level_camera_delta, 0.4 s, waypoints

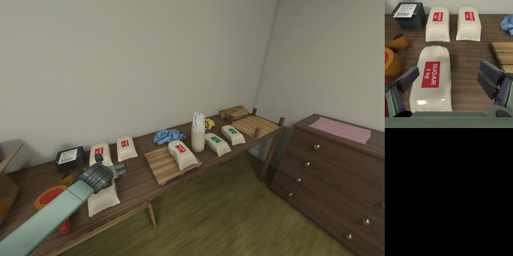R -389 490 445, -40 65 65, 85 0 52, 120. Base. Camera 595, 0 48 88, 100 0 0

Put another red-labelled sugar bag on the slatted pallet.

R462518473500500500500
